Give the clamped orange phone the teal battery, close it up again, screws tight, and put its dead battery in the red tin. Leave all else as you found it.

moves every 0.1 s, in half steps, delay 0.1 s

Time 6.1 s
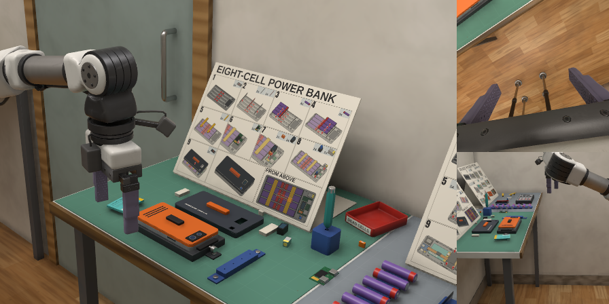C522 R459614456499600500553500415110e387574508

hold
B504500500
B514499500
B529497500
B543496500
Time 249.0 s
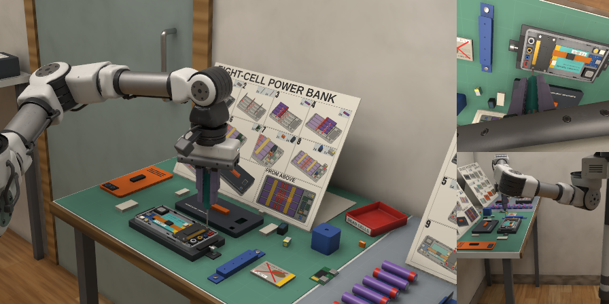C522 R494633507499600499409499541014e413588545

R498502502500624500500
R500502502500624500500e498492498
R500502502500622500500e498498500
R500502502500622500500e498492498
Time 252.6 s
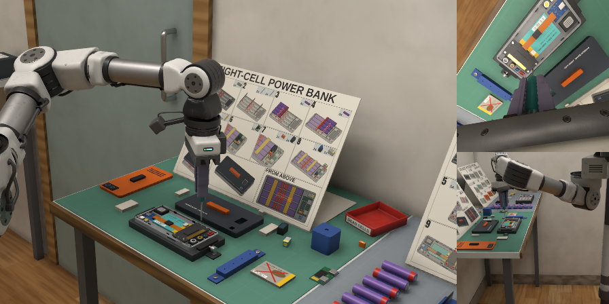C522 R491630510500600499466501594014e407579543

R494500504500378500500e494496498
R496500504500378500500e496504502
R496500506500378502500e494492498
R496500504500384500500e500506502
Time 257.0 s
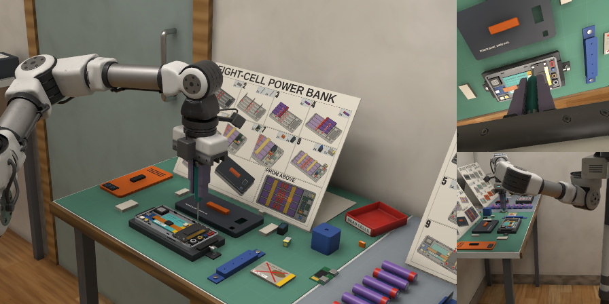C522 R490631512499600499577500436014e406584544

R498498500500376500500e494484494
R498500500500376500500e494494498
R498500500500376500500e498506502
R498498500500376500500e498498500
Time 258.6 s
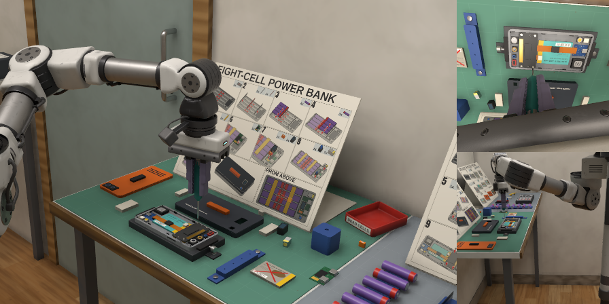C522 R490630511500600499406500534014e405579543

R500500500500424500500
R498500500500468500500
hold
hold
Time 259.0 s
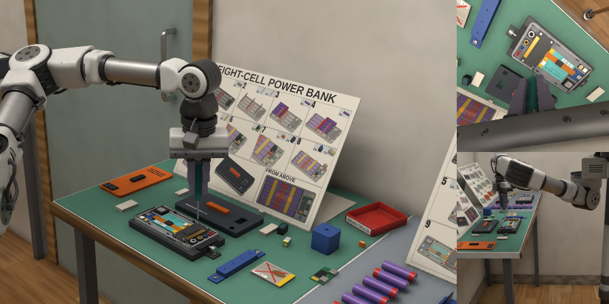C522 R490630511500600499400500490014e405578542

R500504500500500500500
R500510500500498500500
R500512500
R500510500500504500500
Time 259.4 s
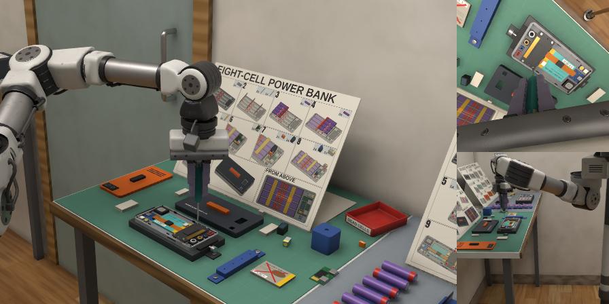C522 R490632511500600499401499490014e405579542

R500506500500524500500
R500504500500548500500
R500502500500582500500
R500502500500608500500
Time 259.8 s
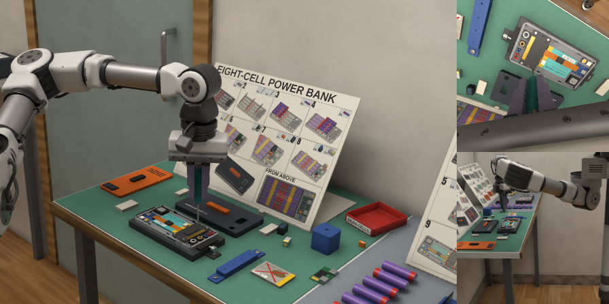C522 R490633511500600499401500512014e405581543

R500502500500622500500e515552515
R500502500500624500500
R500502502500626500500e504518504
R500502502498626500500e498506502
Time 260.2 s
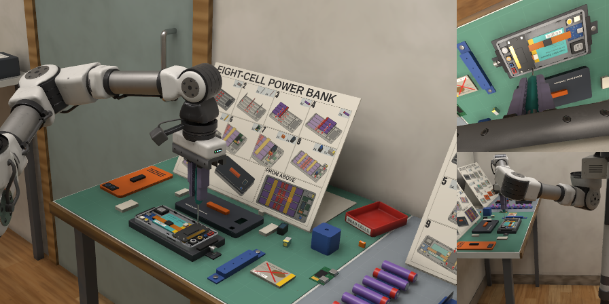C522 R490633511499600500443500582014e407589546

R500502502500624500500e494490498
R500502502500624500500
R500502502500624500500e498498500
R500502502500626500500e500500500
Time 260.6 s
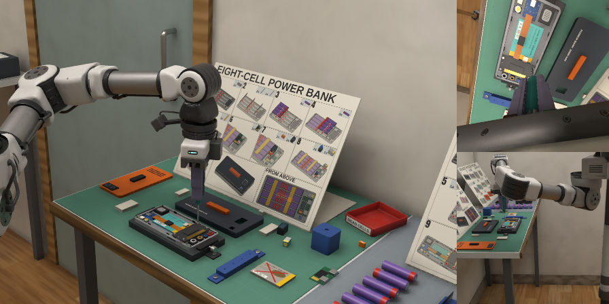C522 R489633511499600499526501597014e407590546

R500502500500626500500e498498500
R502502500500624500500e502500500
R502502500500624500500e506504500
R502502500500624500500e500498500
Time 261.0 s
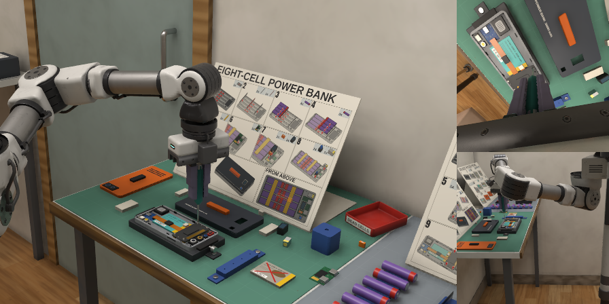C522 R490633512499600499591501542014e407590546

R502502500500626500500
R502502500500626500500e500494498
R502502500500626500500e500500500
R502502500500624498500e498494498
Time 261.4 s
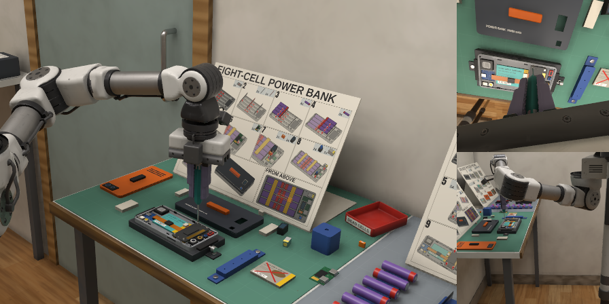C522 R490633512499600499590501457014e408590546

R502502500500624498500e500502500
R500500500500614498500
R500498500502566498500
R500494500502508500500
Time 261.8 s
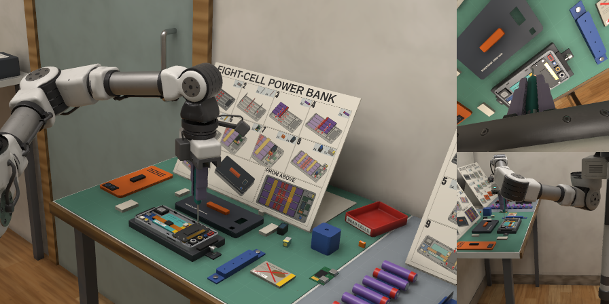C522 R490633511499600499531499405014e408591546

R502490500500444500500
R500492500500402500500
R500496500500380500500
R498498500500376500500e490466490
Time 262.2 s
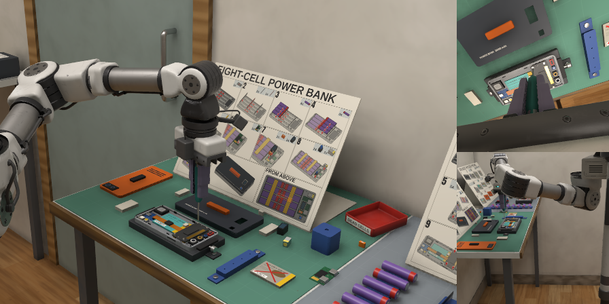C522 R490631512499600500568500427014e407588545

R498498500500374500500
R498498500500376500500e490470490
R500498500500376500500e496486496
R500500500500376500500e494494500
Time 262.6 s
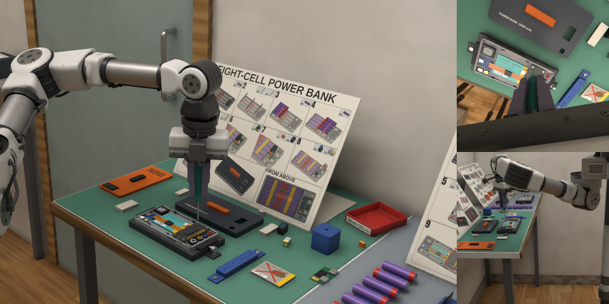C522 R490631512499600500600501505014e405580543

R500500500500376500500e498502502
R498500500500376500500e498506502
R500498500500374500500e496502502
R500498500500374500500e498498500
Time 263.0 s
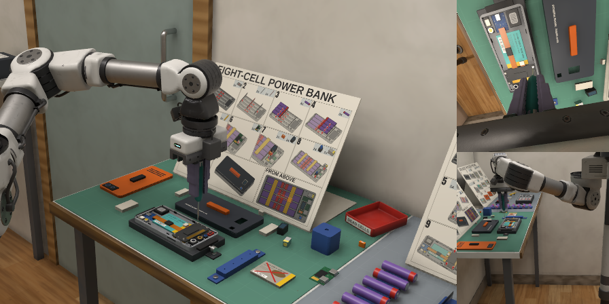C522 R490631512499600499560501580014e405580543

R500498498500376500500e498494498
R498500498500376500500e500500500
R500500500500376500500e498496498
R500500500500374500500e502506502
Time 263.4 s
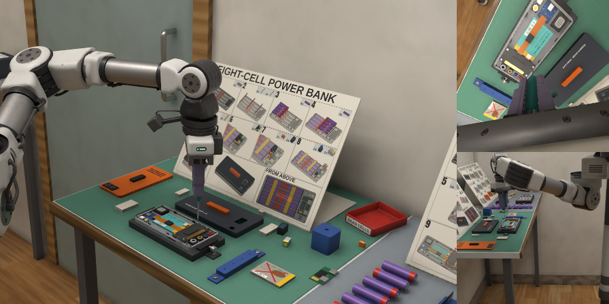C522 R489631511499600499477501597014e405580543

R500500498500374500500e500496498
R500498498500376500500e500490496
R500498500502376500500e504502500
R502498500500376500500e504506502
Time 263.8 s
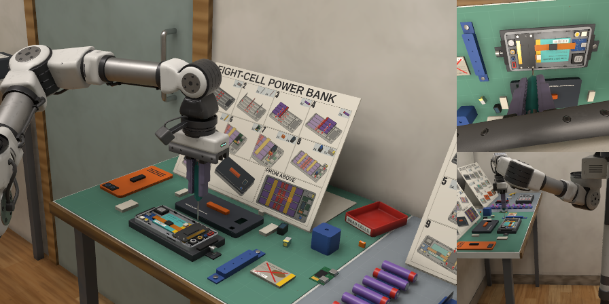C522 R490630511499600499411500545014e405579542

R502500500500376500500e504506502
R500500500500382500500
R500500498500422500500e498486494
hold
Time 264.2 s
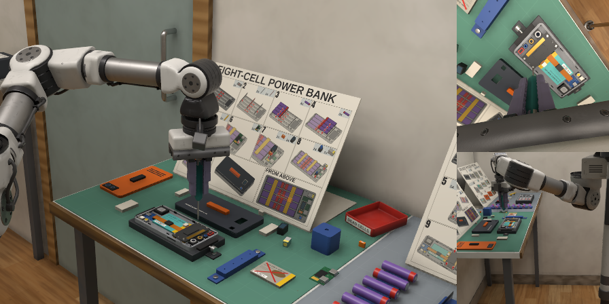C522 R490630511500600500406499465014e405579542

hold
R500500502500500500500
hold
R500502500500504500500
R500508500500510500500
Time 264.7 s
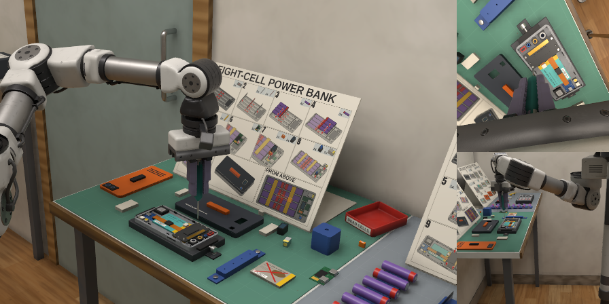C522 R490630511500600499409499459014e405578542

R500512500500512500500
R500512500
R500508500500516500500
R500504500500536500500
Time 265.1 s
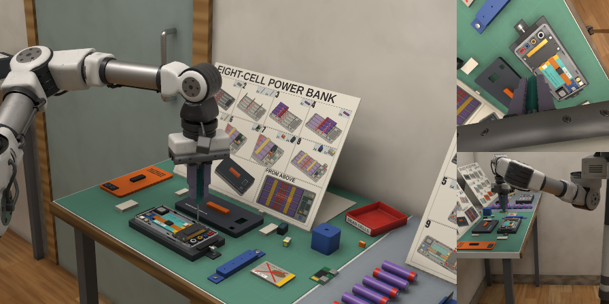C522 R490632511500600499406499466014e405579543

R500504500500566500500
R500502500500596500500
R500502500500616500500
R500502500500624500500e513552515
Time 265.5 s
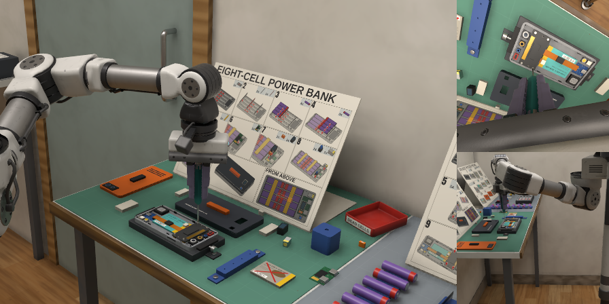C522 R490633511499600500401499517014e406583544

R500502500498626500500e504526508
R500502502498626500500
R500502502500624500500e498500500
R500502502500624500500e498500500
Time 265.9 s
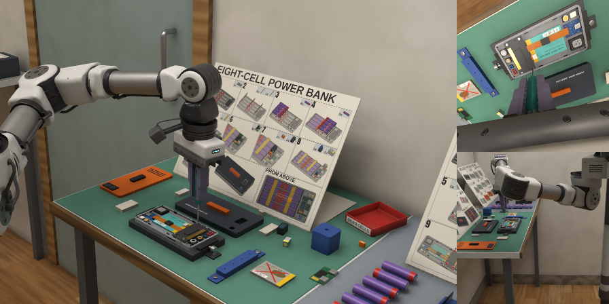C522 R490633511499600499450500587014e407589546

R500502502500624500500e500502500
R500502502500624500500e498500500
R500502502500624500500
R500502502500624500500e498498500
